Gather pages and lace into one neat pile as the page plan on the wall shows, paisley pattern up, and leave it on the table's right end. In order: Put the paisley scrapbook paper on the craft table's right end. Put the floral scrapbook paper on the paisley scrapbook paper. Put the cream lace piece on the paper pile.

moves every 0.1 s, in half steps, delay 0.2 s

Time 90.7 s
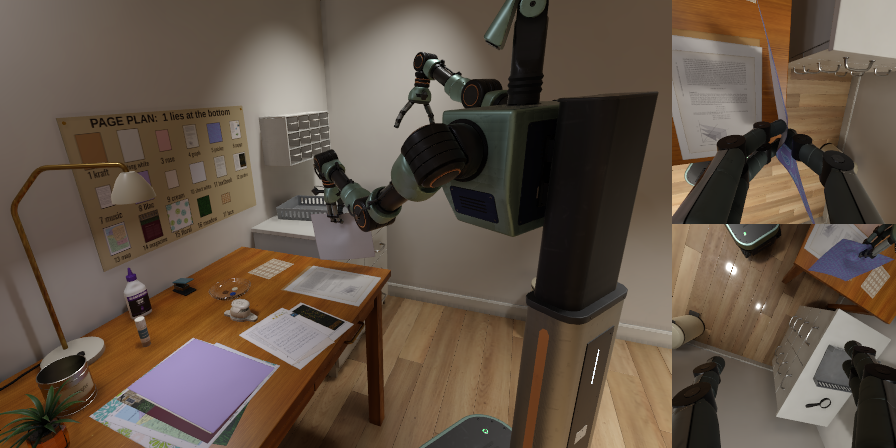C519 R578528628484599502401484494126t500425646i512574647m488574647e618501559 L497603573512596524543473586000t500506647i512495648m488496648e524572490

hold
L498500494
L494508484504500499500
L487520469509500495500
L477536451516500491500
L471546438521500490500
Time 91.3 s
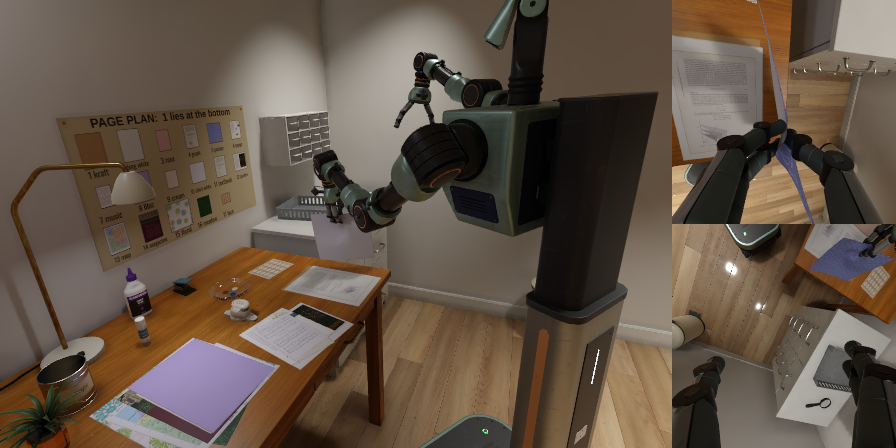C519 R578528628484599502401484494126t500425646i512574647m488574647e618501559 L496603572512596525543472586000t500506647i512495648m488496648e524573489

L467552431522500489500
L467554431524500488500
L469558432525500486500
L470560434525500486500
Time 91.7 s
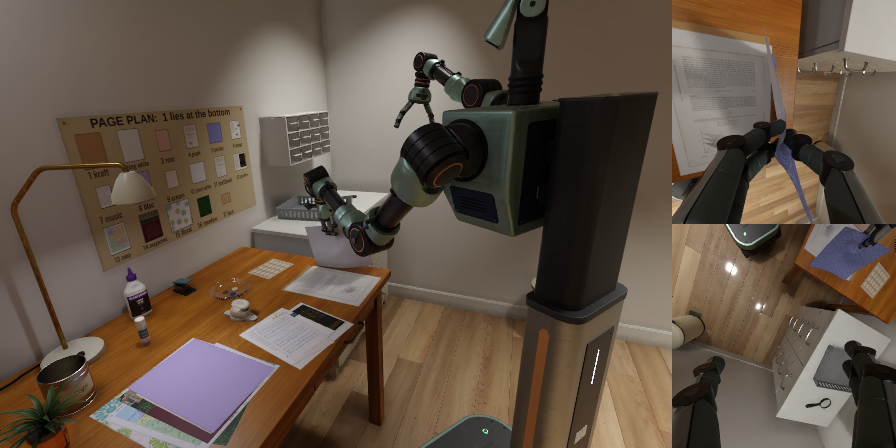C519 R578528628484599502401484494126t500425646i512574647m488574647e618501559 L491612561518591538540458581000t500506647i512495648m488496648e519586474

L471560438528500487500
L472564440530500485500
L474568441533500483500
L475566445533500483500
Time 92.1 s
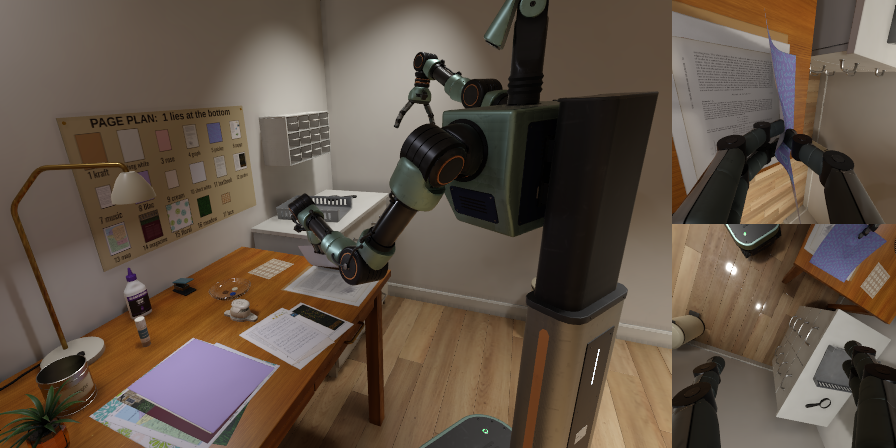C519 R578528628484599502401484494126t500425646i512574647m488574647e618501559 L485624548526580553536441572000t500506647i512495648m488496648e513594452

L478564450533500483500
L481560456530500485500
L484548466527500488500
L489536475521500490500
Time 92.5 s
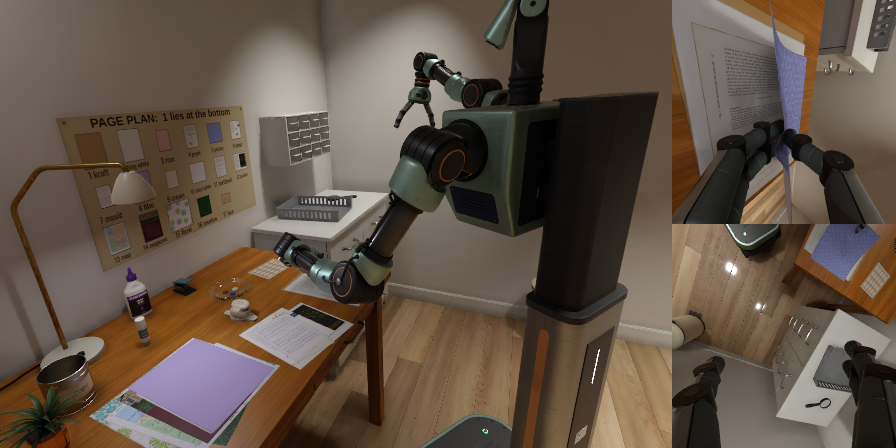C519 R578528628484599502401484494126t500425646i512574647m488574647e618501559 L480638537535563569528422556000t500506647i512495648m488496648e508596434

L494522484515498495500
L499512490510498497500
hold
L502498499
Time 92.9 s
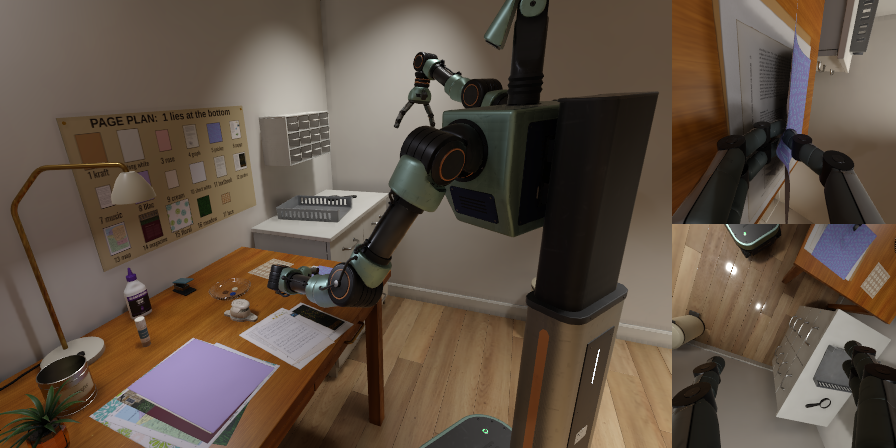C519 R578528628484599502401484494126t500425646i512574647m488574647e618501559 L477647532539549578522413544000t500506647i512495648m488496648e507595431

hold
L502498499
Lt500495497i500504498m500504498
L502496499t500501499i500498499m500498499
Lt500511499i500489499m500488499
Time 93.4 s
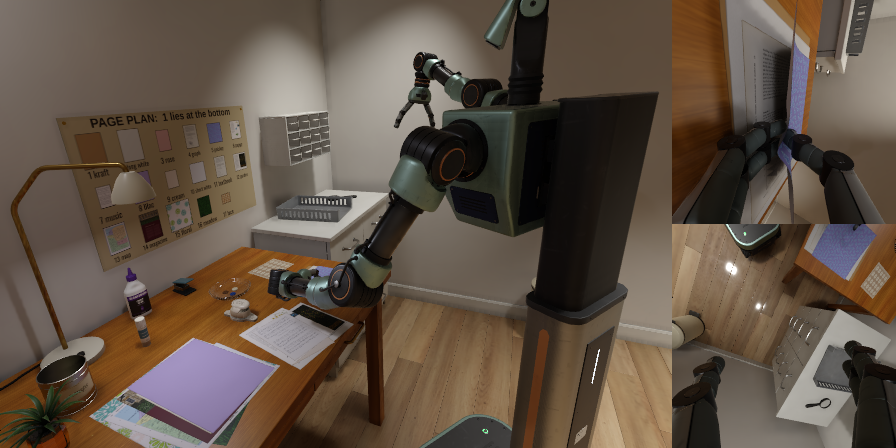C519 R578528628484599502401484494126t500425646i512574647m488574647e618501559 L477647531539547579521412542000t500506647i512495648m488496648e508595431

L502494499t500516499i500484499m500483499
L500492497t500515500i500485500m500485500
L498490491t500508500i500491500m500491500
L496484483500502500500
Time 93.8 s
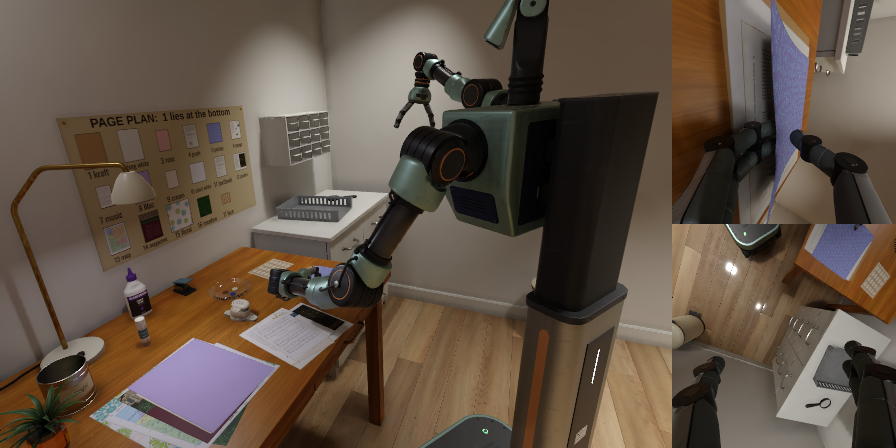C519 R578528628484599502401484494126t500425646i512574647m488574647e618501559 L477647531539547579521412542017t500518646i512484646m488484647e507595431

L489476472i500499500
L485472463
L485472463
L487476469
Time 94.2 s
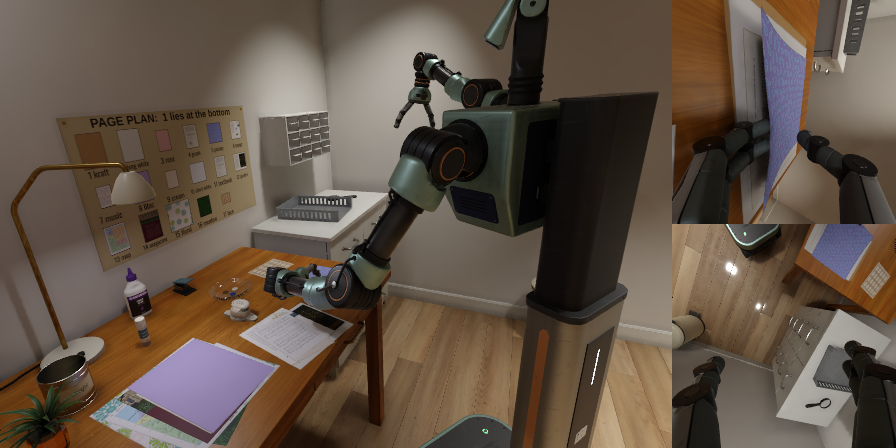C519 R578528628484599502401484494126t500425646i512574647m488574647e618501559 L475643528539547579521412542028t500523646i512478647m488478647e506594427

L494486484
hold
hold
hold
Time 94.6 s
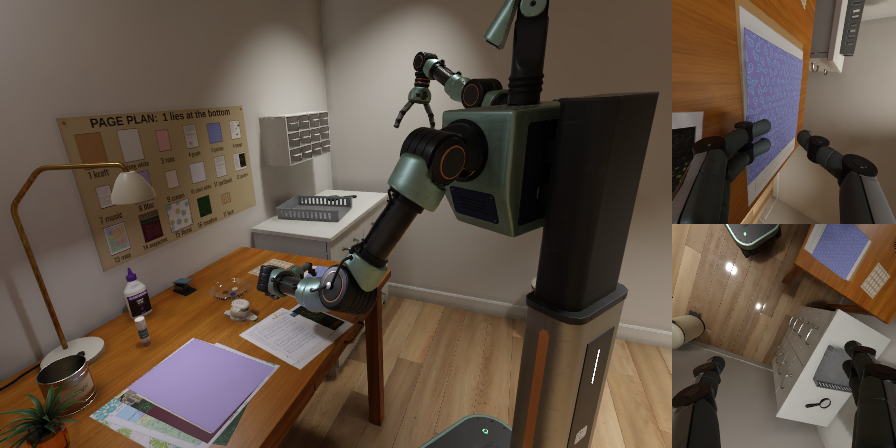C519 R578528628484599502401484494126t500425646i512574647m488574647e618501559 L472640523539547579521412542028t500523646i512478647m488478647e503592421

hold
L499490493500506506500t500505500i500496500m500495500
L498482486498514513500t500513500i500487500m500487500
L495470475496526520500t500520500i500479500m500480500
L494460468495538528500t500525500i500475500m500475500
